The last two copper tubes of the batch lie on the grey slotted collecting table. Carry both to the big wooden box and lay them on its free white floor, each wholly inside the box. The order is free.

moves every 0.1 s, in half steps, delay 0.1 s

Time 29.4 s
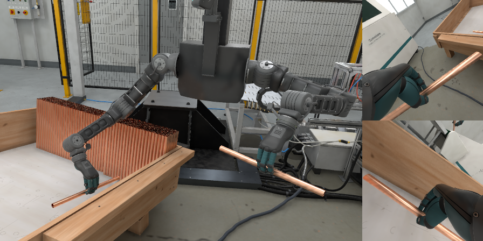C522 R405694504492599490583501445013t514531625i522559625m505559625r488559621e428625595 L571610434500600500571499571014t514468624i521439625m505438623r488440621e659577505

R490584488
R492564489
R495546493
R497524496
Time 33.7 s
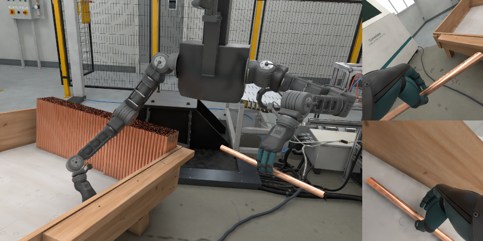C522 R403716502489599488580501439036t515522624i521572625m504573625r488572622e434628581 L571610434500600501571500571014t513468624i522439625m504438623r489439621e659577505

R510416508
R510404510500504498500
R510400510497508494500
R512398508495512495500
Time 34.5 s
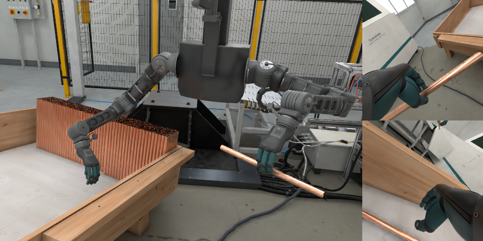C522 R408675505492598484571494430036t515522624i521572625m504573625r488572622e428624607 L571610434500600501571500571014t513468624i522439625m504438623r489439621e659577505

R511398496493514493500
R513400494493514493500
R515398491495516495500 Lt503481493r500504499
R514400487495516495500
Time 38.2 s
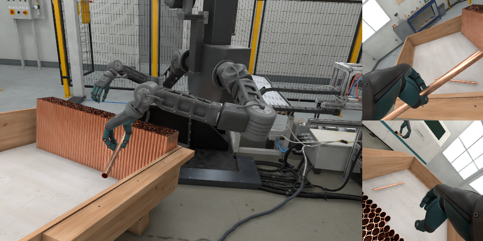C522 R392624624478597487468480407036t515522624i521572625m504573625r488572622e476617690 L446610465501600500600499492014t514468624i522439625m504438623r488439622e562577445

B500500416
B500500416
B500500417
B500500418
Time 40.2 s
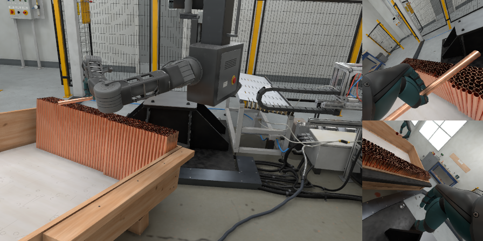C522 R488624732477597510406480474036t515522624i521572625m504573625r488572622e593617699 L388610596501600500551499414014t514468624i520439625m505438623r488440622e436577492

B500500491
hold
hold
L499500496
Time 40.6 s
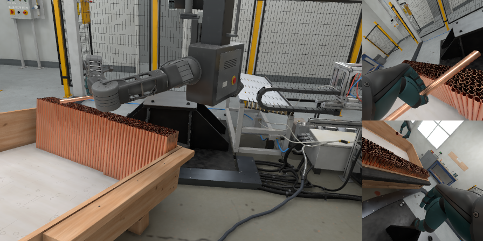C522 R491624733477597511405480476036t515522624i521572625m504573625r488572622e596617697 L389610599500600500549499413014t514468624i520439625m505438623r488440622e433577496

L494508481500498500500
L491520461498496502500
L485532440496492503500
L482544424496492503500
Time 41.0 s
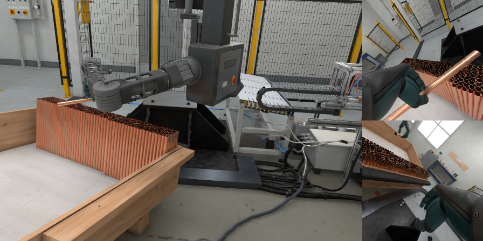C522 R491624733477597511405480476036t515522624i521572625m504573625r488572622e596617697 L387613594499600499551499414014t514468624i520439625m505438623r488440622e435576492

L479552418497490505500
L479558418497490505500
L479564420496490503500t501481494m500501500r500504499
L478566423496490503500
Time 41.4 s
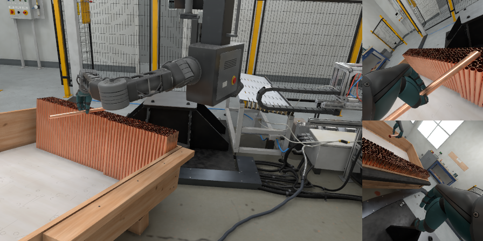C522 R491624733477597511405480476036t515522624i521572625m504573625r488572622e596617697 L382625576497600496557499418014t514468624i520439625m505438623r488440622e443571482

L478570427497490505500
L479574431497490505500
L482580434497490505500
L480582439497490505500
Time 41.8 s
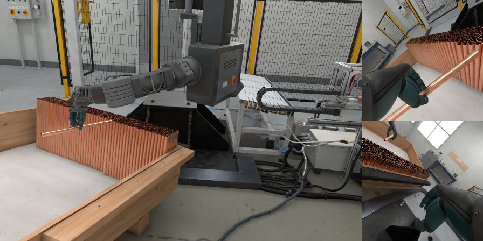C522 R491624733477597511405480476036t515522624i521572625m504573625r488572622e596617697 L377641560494600493563499423014t513468624i520439625m505438623r487440622e448567477

L482586444497490505500
L482588448497490505500
L483590454495490505500
L484592456495488505500
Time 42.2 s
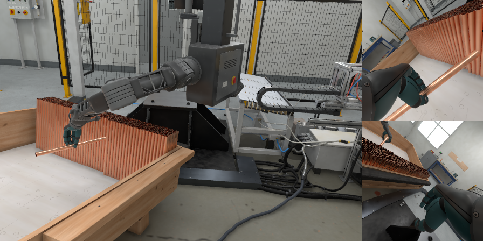C522 R491624733477597511405480476036t515522624i521572625m504573625r488572622e596617697 L373660547492599490569499428014t513468624i520439625m505438623r487440622e449569476

L484594460497490505500
L485594464497490505500
L486596468
L486598470498496502500
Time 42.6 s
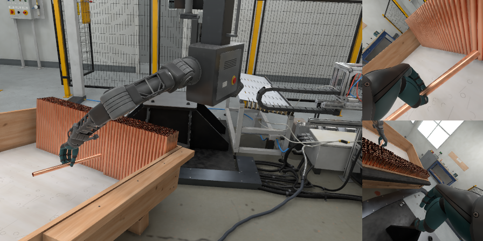C522 R491624733477597511405480476036t515522624i521572625m504573625r488572622e596617697 L370681539490599487575499433014t513468624i520439625m505438623r487440622e447578480

L487600474e486558535
L486598478
L485590483
L489582486
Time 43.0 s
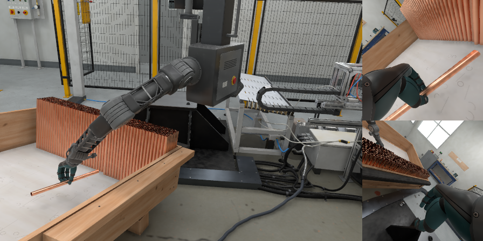C522 R491624733477597511405480476036t515522624i521572625m504573625r488572622e596617697 L367703533489599487575499434014t513468624i520439625m505438623r487440622e444591487

L492564489
L493544493
L493522495
hold
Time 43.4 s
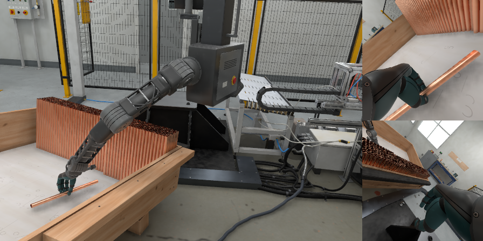C522 R491624733477597511405480476036t515522624i521572625m504573625r488572622e596617697 L366716531489598486576499435014t513468624i520439625m505438623r487440622e441599497

hold
hold
hold
L500504500
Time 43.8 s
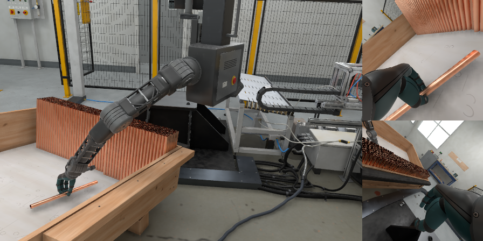C522 R491624733477597511405480476036t515522624i521572625m504573625r488572622e596617697 L366716531489598486576499435014t513468624i520439625m505438623r487440622e440599498

L498508498498502500500
L498510498
L496508499
L498510498
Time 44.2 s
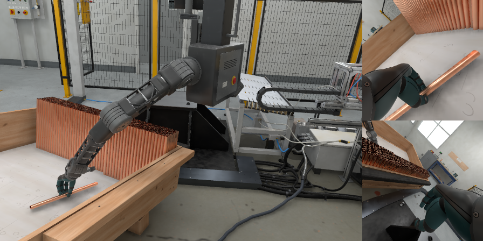C522 R491624733477597511405480476036t515522624i521572625m504573625r488572622e596617697 L365718531489598486575499434014t513468624i520439625m505438623r487440622e440600500

L498508500
L500508498
L500510498
L498510498
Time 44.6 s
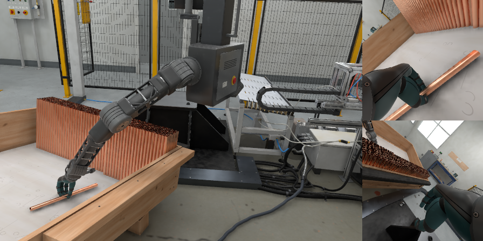C522 R491624733477597511405480476036t515522624i521572625m504573625r488572622e596617697 L365721530489598486575499434014t513468624i520439625m505438623r487440622e439601502

L498508500
L500498500
L500498500
hold
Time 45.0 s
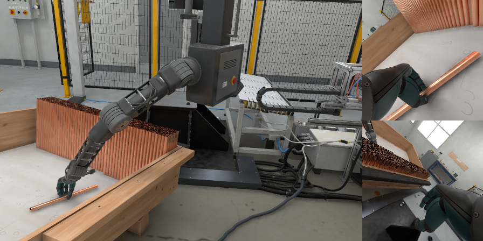C522 R491624733477597511405480476036t515522624i521572625m504573625r488572622e596617697 L365721530489598486575499434014t513468625i520439625m505438623r487440622e438602503

hold
L500500500
hold
Li501513495m499501500
Lt500491497i501506498r500502499
Lt500501500i499500500m501500500r500499500
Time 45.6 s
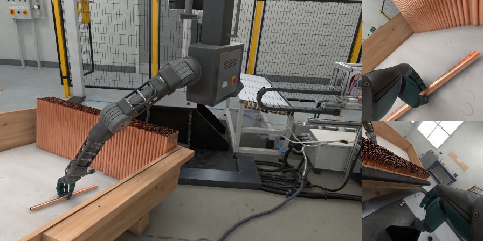C522 R491624733477597511405480476036t515522624i521572625m504573625r488572622e596617697 L365721531489598486575499434014t513468625i521439625m504438623r487440622e438602504

Lt500502500i499498500m501497500r500498500
Lt500504500i499495500m501495500r500495500
Lt501510500i500489500m500490501r500489500
Li501488500m499493501r500489500
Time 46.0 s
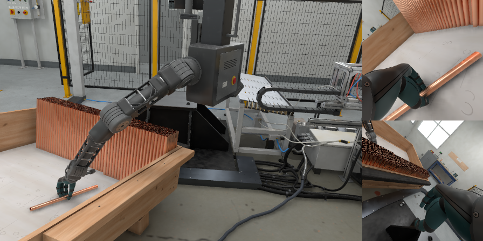C522 R491624733477597511405480476036t515522624i521572625m504573625r488572622e596617697 L365721530489598486575499434022t513472625i520436625m505435623r487437622e438602503

Lt501505500i501493500m499496501
Li501498500m499499501
Lt501499500
Li500501500
L500494502
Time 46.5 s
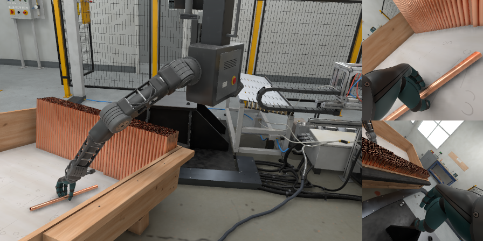C522 R491624733477597511405480476036t515522624i521572625m504573625r488572622e596617697 L365721530489598486575499434036t514479625i521427625m504429625r487427622e438602503

L502484502
L505470503m500499500
L507458505
L507438507
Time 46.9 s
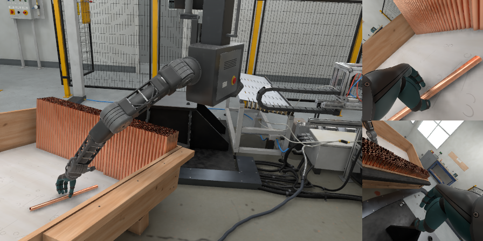C522 R491624733477597511405480476036t515522624i521572625m504573625r488572622e596617697 L366717531489598486575499434035t515478625i521428625m504428625r487427622e440600499

L508418511
L508406513
L510400512
L510398512
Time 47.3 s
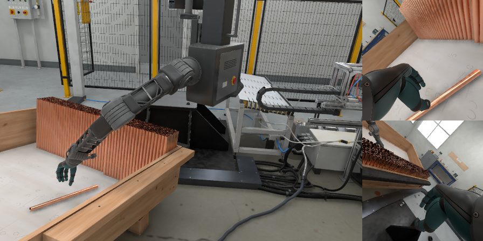C522 R491624733477597511405480476036t515522624i521572625m504573625r488572622e596617697 L367698533488598485575499434036t515478625i521428625m504428625r487427622e444592487

L513398514
L513398514
L510398512
L510404512
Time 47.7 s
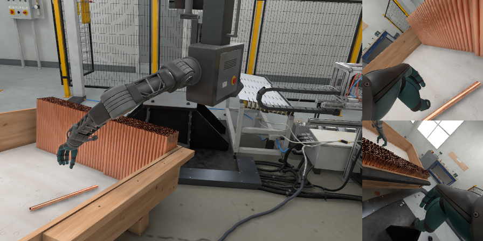C522 R491624733477597511405480476036t515522624i521572625m504573625r488572622e596617697 L370675536488598485575499434036t515478625i521428625m504428625r487427622e447577479

L510414512
L508428511
L505446507
L503468504
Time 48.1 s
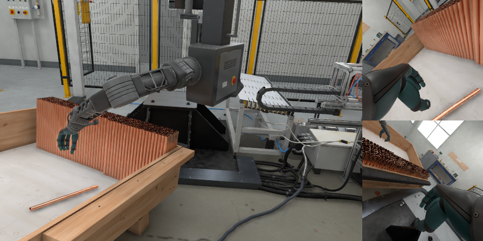C522 R491624733477597511405480476036t515522624i521572625m504573625r488572622e596617697 L372658539489598486575499434036t515478625i521428625m504428625r487427622e451566474

hold
hold
hold
hold
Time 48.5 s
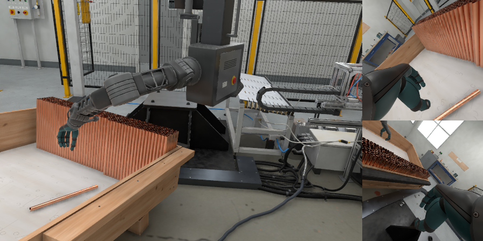C522 R491624733477597511405480476036t515522624i521572625m504573625r488572622e596617697 L372655539489598486575499434036t515478625i521428625m504428625r487427622e452564474

hold
hold
hold
hold
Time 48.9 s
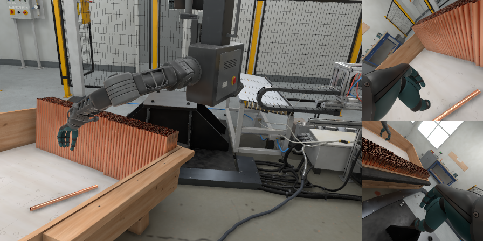C522 R491624733477597511405480476036t515522624i521572625m504573625r488572622e596617697 L372655539489598486575499434036t515478625i521428625m504428625r487427622e452564474

hold
hold
hold
hold
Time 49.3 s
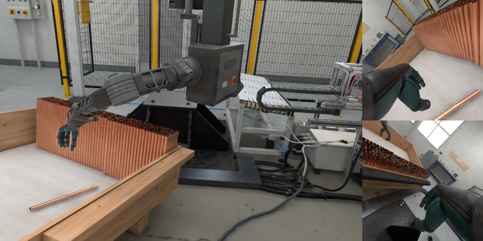C522 R491624733477597511405480476036t515522624i521572625m504573625r488572622e596617697 L372655539489598486575499434036t515478625i521428625m504428625r487427622e452564474

done
